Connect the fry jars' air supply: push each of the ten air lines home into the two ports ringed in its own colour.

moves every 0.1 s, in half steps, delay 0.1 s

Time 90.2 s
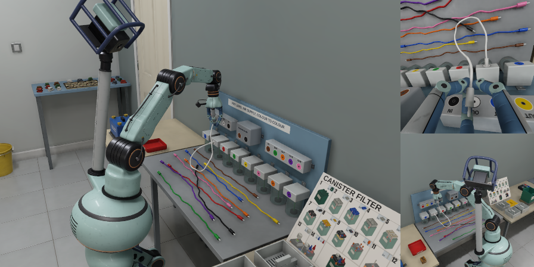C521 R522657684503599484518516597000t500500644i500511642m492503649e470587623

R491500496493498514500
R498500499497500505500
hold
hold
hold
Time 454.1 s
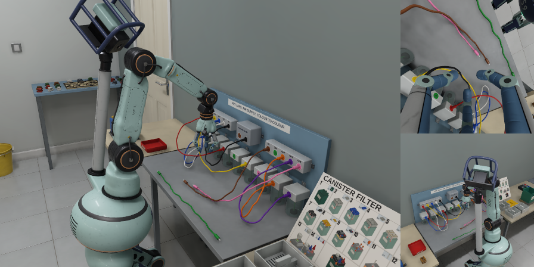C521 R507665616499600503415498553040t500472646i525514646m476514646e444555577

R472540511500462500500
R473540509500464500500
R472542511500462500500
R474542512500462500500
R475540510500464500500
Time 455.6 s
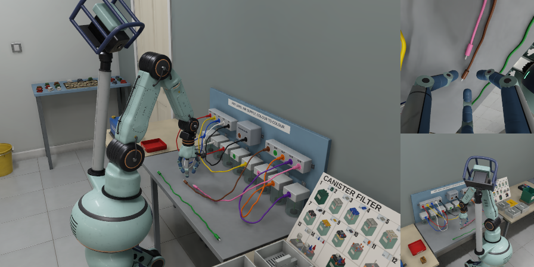C521 R487701624498600500411498454040t500472646i525514646m476514646e459564594

R500524500
R500508500
hold
hold
hold
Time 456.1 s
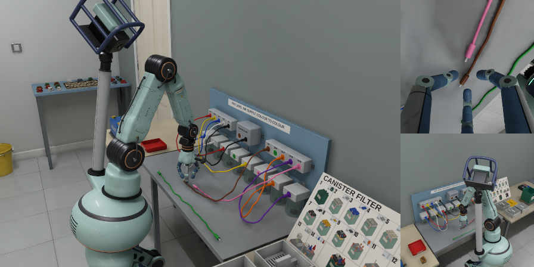C521 R487706624498600500411498454040t500472646i525514646m476514646e461565596

R498502499t500504500i497498500m504498500
R497506496501500498500
R496508496t500504500i497498500m504497500
R495508497t500503500i496498500
R495510497t500504499i495497498m505497498
R497510496501500498500t500513495i484491493m516491492
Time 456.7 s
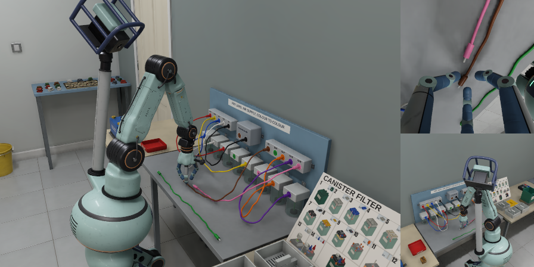C521 R486708623499600500411499454029t500478646i520512646m481511646e462566596

R499510497t500504499i495497498m506497498
R498512499t500509497i489493495m511493495
R500512500t500492503i508504504m491505504
R500512500m490505505
R500510500t500492503
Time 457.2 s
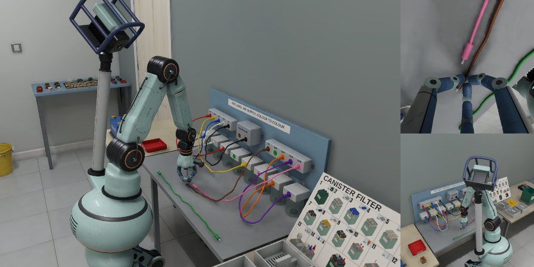C521 R485711623500600501411500454014t500483645i513507644m488507643e464568598

R500510500
R500512500
R500512500
R500500500
hold
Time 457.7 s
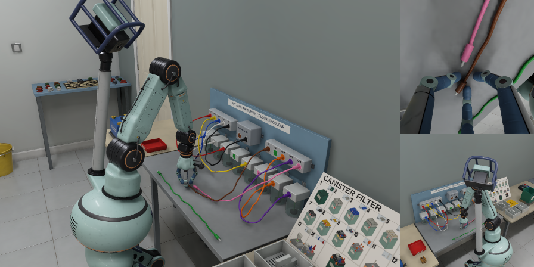C521 R485713623500600501411500454027t500478647i519510646m481511647e465569599

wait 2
Rm500501500
hold
Rt500503500i499500501m503499500
R500500500498498499500t500505500i496498501m505497500
Rt500505500i496498500
R500502500t500505500i495497500m505497500
Rt500505500i495497500m505497500
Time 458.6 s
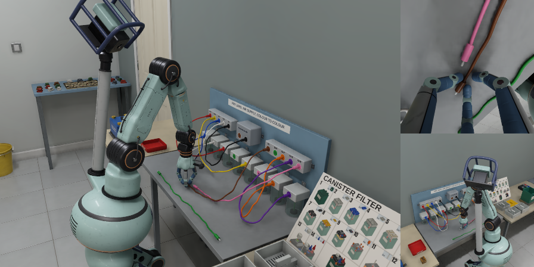C521 R485713623500600500412500453017t500484647i515509647m486508647e465569600

Rt500505500i495497500m505497500
Rt500500499i495497500m505497500
Rt500499499i495497499m501499499
R501504498498500499500i495497500
Ri495497500
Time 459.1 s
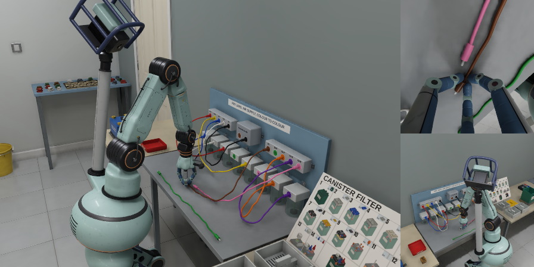C521 R485713623500600500412500453010t500484647i509505647m489507647e465568599

Ri495498500
Ri495497500
Ri495497500
Rt500504499i496497497m504497498
Rt500521489i476486479m525485482
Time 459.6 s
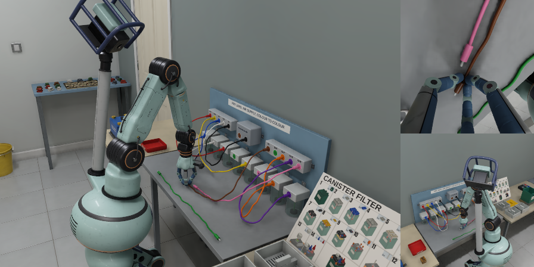C521 R485713623501600499412500453006t500484647i503502647m489507646e465569600

Rt500535475i462478455m539477461
Rt500540466i458475440m541476449
Rt500539467m538477452
Rm538478454
hold
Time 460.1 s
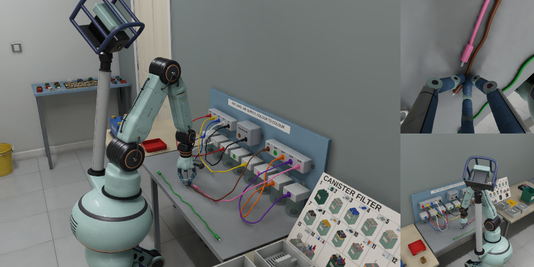C521 R485713623501600499412500453000t500486646i503502646m495503643e465569600

hold
R500492500
R500480500
R500466500t500536471i459476447m536480459
R500456500t500532477i462478457m532482468
R500458500t500527482i467481466m527484475
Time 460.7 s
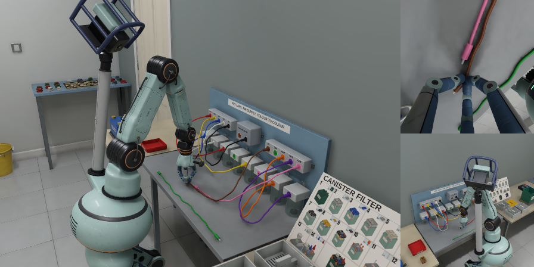C521 R485707623501600499412500453000t500486646i503502646m495503643e460565595

R500468500t500522487i472484475m522488483
R499482502t500520489i475485478m519489486
hold
hold
hold
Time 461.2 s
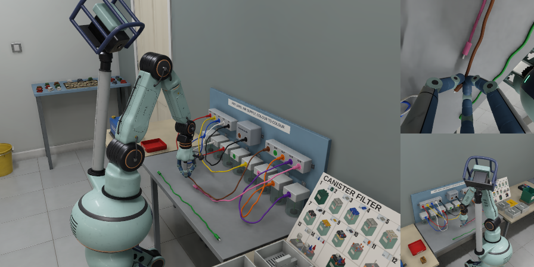C521 R485702623501600499412500453000t500486646i503502647m494503643e457562592

hold
R504482500502502501500
R510462503502508501500
R518452504502520501500
R524454505502532501500
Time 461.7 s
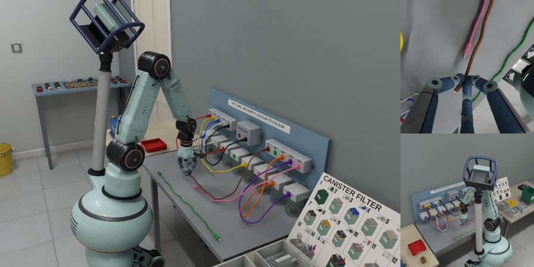C521 R487696623500600500410500457000t500486646i503502647m494503643e454560588

R531456509502536501500
R535458511502536501500
R537458512504536502500
R537460512504536502500
R539460511503536499500
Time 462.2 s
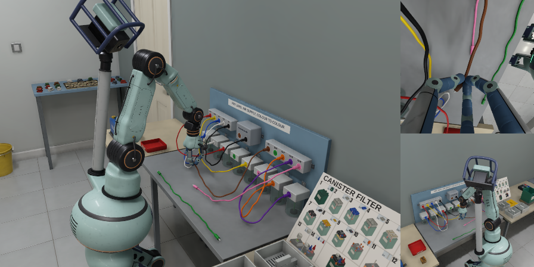C521 R496684626500600503400500490000t500486646i503502647m494503643e451558584

R537462512503536499500
R538460513503536499500
R539460511503536499500
R538460510503536499500
R537460512503536499500
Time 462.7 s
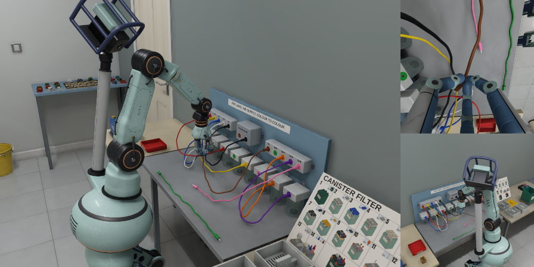C521 R506673629502600506403500525000t500486646i503502647m494503643e450558583

R537460512503536499500
R537460512504536497500
R537460512504536497500
R537460512503536499500
R538462513501536498500
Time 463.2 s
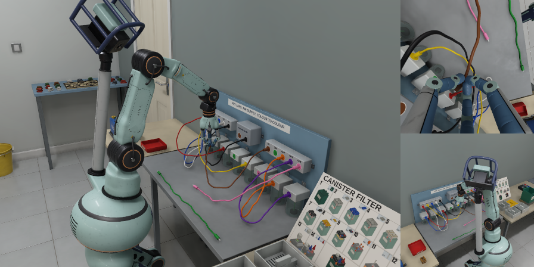C521 R516662632505600508417500556000t500486646i503502647m494503643e451558583

R539464511502536496500
R543466513502536496500
R544474515502534496500
R545496518501532498500
R546516521501528498500
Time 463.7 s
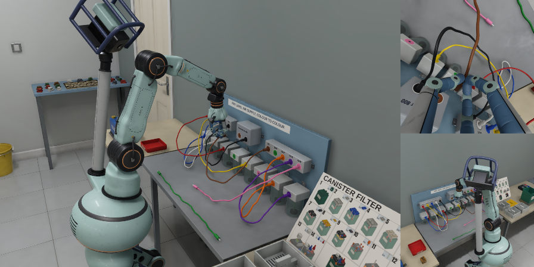C521 R528653636510599507441501581000t500486646i503502647m494503643e456560586

R541522521501516498500
R534518517
R518510509
hold
R500500500501500498500
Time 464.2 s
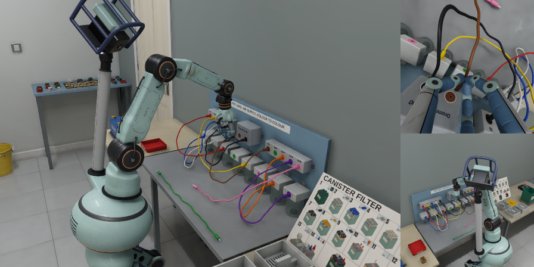C521 R536657640511599506450501586000t500486646i503502647m494503643e462564590

hold
hold
hold
hold
hold
